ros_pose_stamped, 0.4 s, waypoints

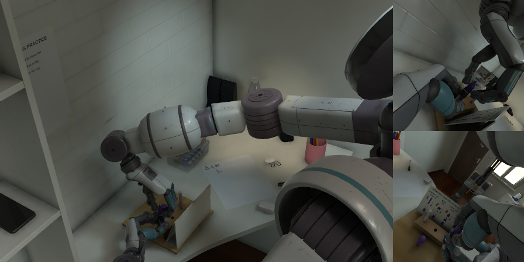R 643 146 128, -4 0 -100, -93 -36 4, 24, tips 21 36 153, 34 80 154, 9 80 154. L 642 151 66, 6 -95 -32, -100 -6 -1, 10, tips 21 -42 152, 33 -72 155, 9 -73 155. Base. Camera -235 706 1177, 63 -51 -59, -65 -76 -3
right_pose: {position: {x: 0.6431, y: 0.1461, z: 0.1276}, orientation: {x: 0.824, y: -0.566, z: -0.018, w: 0.011}}
right_gripper: {position: 0.0237}
right_thumb: {thumb_x: 0.0210, thumb_y: 0.0362, thumb_z: 0.1533}
right_index: {index_x: 0.0336, index_y: 0.0801, index_z: 0.1543}
right_middle: {middle_x: 0.0094, middle_y: 0.0805, middle_z: 0.1542}
left_pose: {position: {x: 0.6423, y: 0.1508, z: 0.0657}, orientation: {x: 0.587, y: -0.561, z: 0.428, w: 0.396}}
left_gripper: {position: 0.0103}
left_thumb: {thumb_x: 0.0213, thumb_y: -0.0419, thumb_z: 0.1523}
left_index: {index_x: 0.0333, index_y: -0.0719, index_z: 0.1545}
left_middle: {middle_x: 0.0088, middle_y: -0.0732, middle_z: 0.1545}
base: {forward: 0.0000, left: 0.0000, turn_left: 0.000}

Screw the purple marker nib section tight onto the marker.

right_pose: {position: {x: 0.6433, y: 0.1459, z: 0.1286}, orientation: {x: 0.854, y: -0.520, z: -0.010, w: 0.017}}
right_gripper: {position: 0.0094}
right_thumb: {thumb_x: 0.0212, thumb_y: 0.0444, thumb_z: 0.1534}
right_index: {index_x: 0.0336, index_y: 0.0733, index_z: 0.1543}
right_middle: {middle_x: 0.0094, middle_y: 0.0719, middle_z: 0.1542}
left_pose: {position: {x: 0.6424, y: 0.1508, z: 0.0654}, orientation: {x: 0.587, y: -0.561, z: 0.428, w: 0.396}}
left_gripper: {position: 0.0000}
left_thumb: {thumb_x: 0.0227, thumb_y: -0.0570, thumb_z: 0.1475}
left_index: {index_x: 0.0320, index_y: -0.0637, index_z: 0.1514}
left_middle: {middle_x: 0.0082, middle_y: -0.0644, middle_z: 0.1508}
